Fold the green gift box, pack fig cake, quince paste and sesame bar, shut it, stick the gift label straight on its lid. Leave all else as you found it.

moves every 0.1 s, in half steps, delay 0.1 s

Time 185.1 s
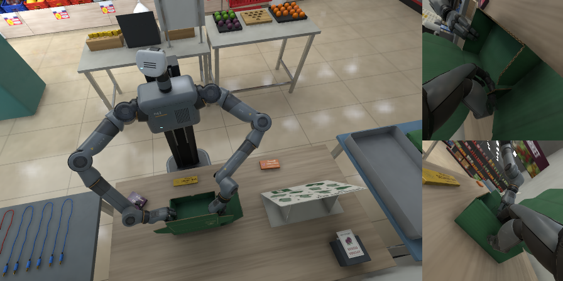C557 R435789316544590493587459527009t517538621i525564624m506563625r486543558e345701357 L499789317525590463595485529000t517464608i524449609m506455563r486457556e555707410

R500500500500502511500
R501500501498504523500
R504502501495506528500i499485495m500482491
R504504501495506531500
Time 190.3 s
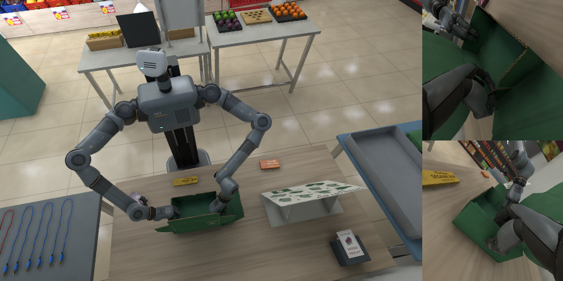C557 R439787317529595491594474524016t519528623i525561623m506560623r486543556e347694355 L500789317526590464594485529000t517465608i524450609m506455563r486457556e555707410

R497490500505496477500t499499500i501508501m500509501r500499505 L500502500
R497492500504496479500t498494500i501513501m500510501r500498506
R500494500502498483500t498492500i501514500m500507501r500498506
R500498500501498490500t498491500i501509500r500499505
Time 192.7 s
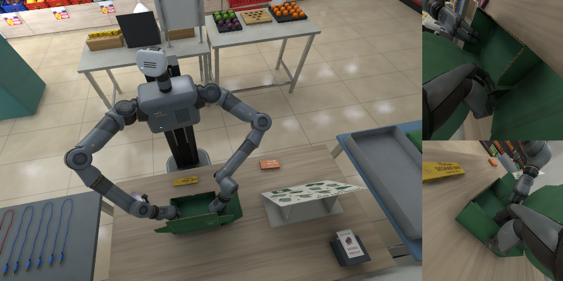C557 R437789316509598485597494522019t517531622i525568624m506566624r487541563e353686351 L499789318525590463595485529000t517464608i524449609m506455563r486457556e555708410

R490508499505498486500t500505499i500496500m500494498
R489506497507498479500t500506498i500496499m500494498
R489506497507498476500t501507498i500496499m500494498 L504502498
R489506497507496476500t501508498i500496499m500493498
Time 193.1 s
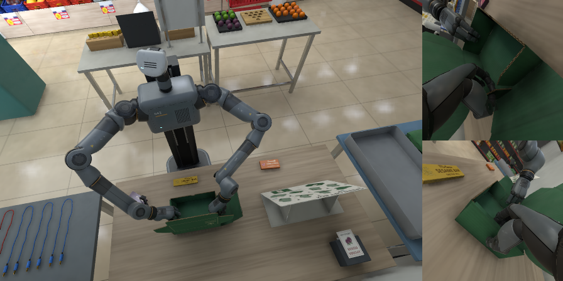C557 R437789316518598487596485523014t517533622i525565624m506563624r487541562e349690353 L499789317525590463595485529000t517464608i524449609m506455563r486457556e555708410

R489506497505498477500t501508498i500495499
R490506496504498482500t501509498i500494499m500492497r500500499
R491504497504500487500t501510497i499493498m500490496
Rt502511497i499491498m500489496
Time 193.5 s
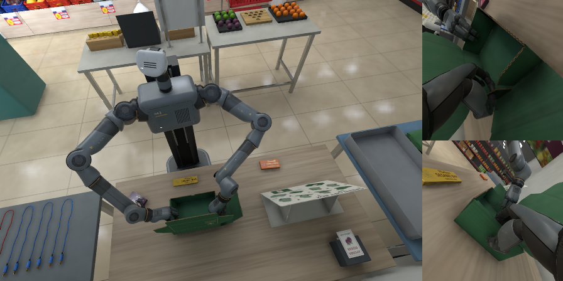C557 R436789316533594491592470525013t517535621i525565624m506564625r487541562e346697356 L499789318525590463595485529000t517464608i524449609m506455563r486457556e555707410

Rm500488495r500500499
R499504499499502513500t502512496i499491497
R501506501495504528500t502513496i499490497m500488495r500500499
R504506501495506534500t502514495m500487494r500500499
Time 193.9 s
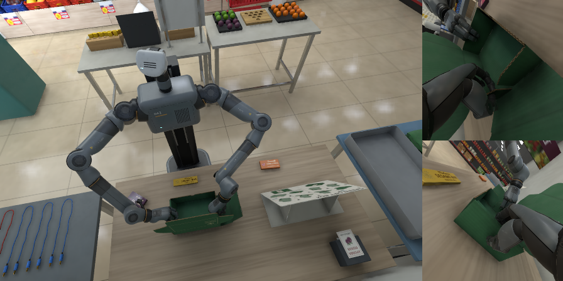C557 R436789316532594491592471525011t517536622i525565624m506563625r487542560e346697356 L499789318525590463595485529000t517464608i524449609m506455563r486457556e555707410

R503508500495506534500t502515494i499490497
R503510500494506530500t503517494r500500499
R500510500495506526500t503519493
R497510500498504517500t503520492i499491497m500488496r500500499
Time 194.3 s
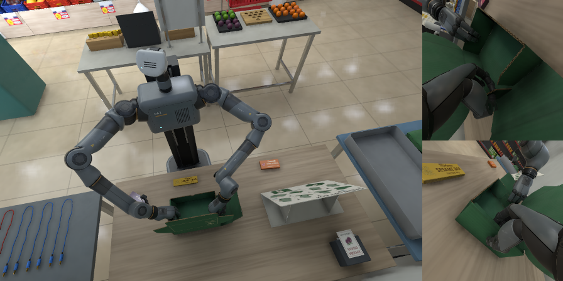C557 R436789316509599485597495522011t517534622i525563623m506562623r487542559e353686351 L499789318525590463595485529000t517464608i524449609m506455563r486457556e555707410

Rt503522491i499490497
hold
Rt504524490m500487495
R494512497503500500500t504525489i499490497r500501499
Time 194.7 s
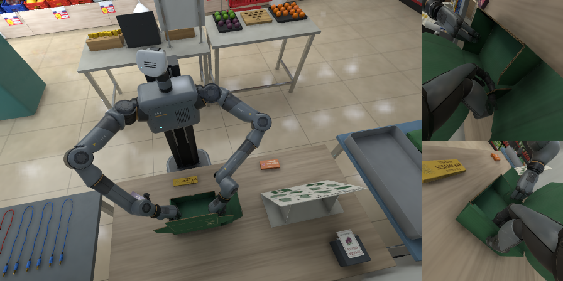C557 R437789316502599484598502520011t517534622i525562623m506561623r487542559e356682350 L499789318525590463595485529000t517464608i524449609m506455563r486457556e555708410

R493510499504498487500
R493510499505496474500t504527488i499489497m500486495
R490508499508496469500
R490506499508494469500t504527487i499487496m500485494r500500499
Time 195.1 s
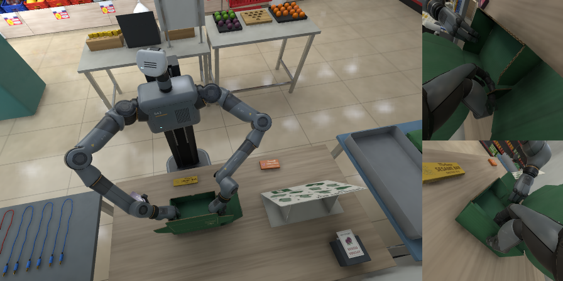C557 R436789316512598486597491522010t517535622i525562623m506561624r486543558e351688352 L499789318525590463595485529000t517464608i524449609m506455563r486457556e555707410

R491506497506494470500
R491506497506496467500
R490506496506496470500
R490504496507498476500t504525489m500484492e496528510 L504504498
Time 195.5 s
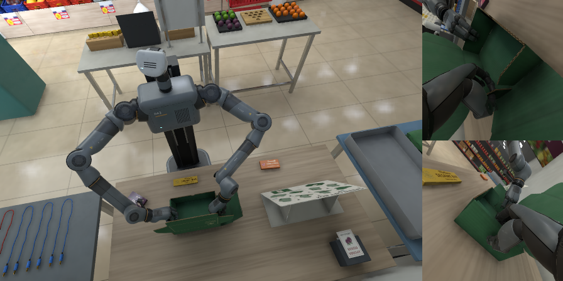C557 R436789316535593492591468525009t517537621i525563624m506561625r486543558e345699357 L499789318525590463595485529000t517464608i524449609m506455563r486457556e555707410

R491504497505500486500e499514504
Rt504524489i499485494m500483491
hold
R496502499503502500500
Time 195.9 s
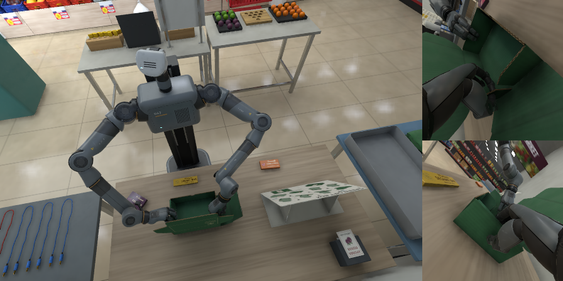C557 R435789316544589494587459526008t517538621i525563624m506562625r486544558e345702358 L499789318525590463595485529000t517464608i524449609m506455563r486457556e555707410

R497504500500504511500
R500504500498506523500
R503504500496506530500
R504506501496506530500
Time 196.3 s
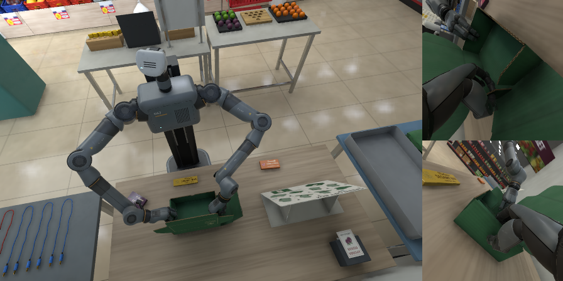C557 R436789316536593492591467525008t517538621i525563624m506562625r486543557e345699357 L499789318525590463595485529000t517464608i524449609m506455563r486457556e555707410

R504508501496506530500
R504510501497504533500
R504510501495504531500
R503510500496506527500
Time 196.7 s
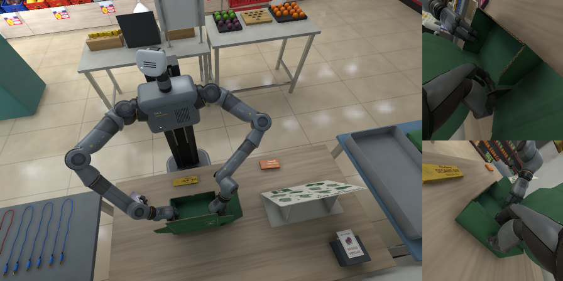C557 R436789316514598486597489523008t517536622i525561623m506560624r486543556e350689353 L499789318525589463595485529000t517464608i524449609m506455563r486457556e555707410

R499510499498504517500i499489496m500486493
hold
hold
hold
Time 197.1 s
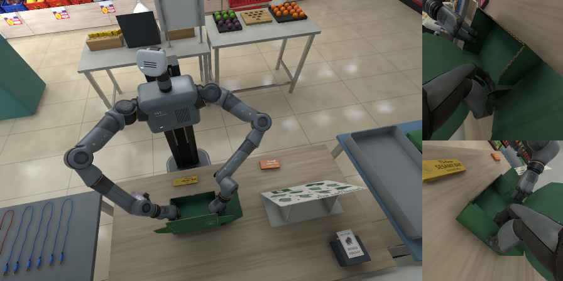C557 R436789316502599483598502520008t517535622i525560622m506559623r486543557e356682350 L499789318525590463595485529000t517464608i524449609m506455563r486457556e555707410

R497512497506500503500t504523490i499492498m500489496
R497518494516500507500t503520492i500494498m500491496
R496524493524500507500t503517493i500495499m500492497
R497528494527500506500t503516494m500493498
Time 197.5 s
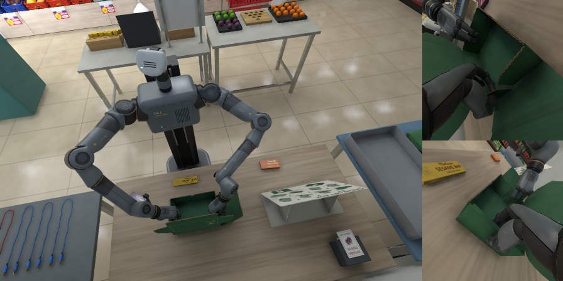C557 R436789316501599489598502521008t517535622i525561623m506560622r486543557e359682348 L499789318525589463595485529000t517464608i524449609m506455563r486457556e555707410

R496532496524500507500t502515495
R493536496517502505500t502515495i500496499
hold
R491538497t502515495
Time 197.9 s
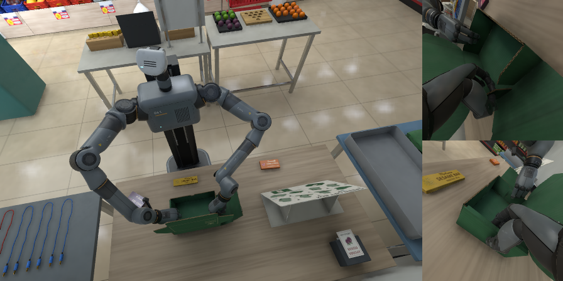C557 R437789316497600501598502522009t517533623i525559623m506558622r486543554e365682346 L499788318525589463595485529000t517464608i524449609m506455563r486457556e555707409

Ri500498499m500495499
hold
R490538496i500498500
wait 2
Rt501513496i500499500m500496499
Rt501512497m500497499
Rt501510498i500500499
R490540496i500501500m500498500
Rt501509497
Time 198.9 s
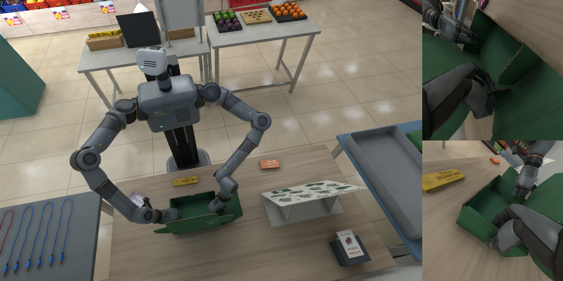C557 R437789316497600500598503522010t517532623i525560623m506558622r486542554e365682346 L499788318525589463595485529000t517464608i524449609m506455563r486457556e555708409

Rt501509497
hold
R489540497t501509498m500499500
hold
Rt501508498
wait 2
R487532496506506500500t501512497i500499500m500497499
R486524498500510497500t502522492i500494498m500492496r500500505
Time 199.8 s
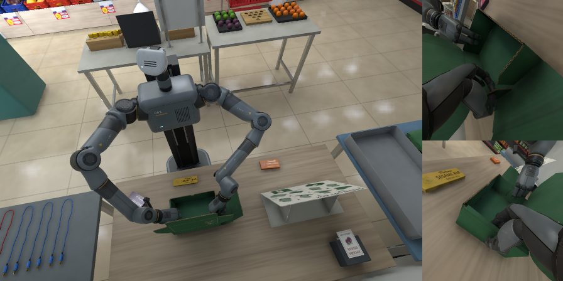C557 R437790316497600499598503522012t517531623i525561623m506558623r486542553e365682346 L499788318525589463595485529000t517464608i524449609m506455563r486457556e555708409

R487518499494508492500t503530487i499489496m500488494r500500504
R487512502490504488500t503530487
R487508502488502486500t503531486i499489496m500486493 L504504496
R487506502490502485500t503530487i499488496m500485493r500500501
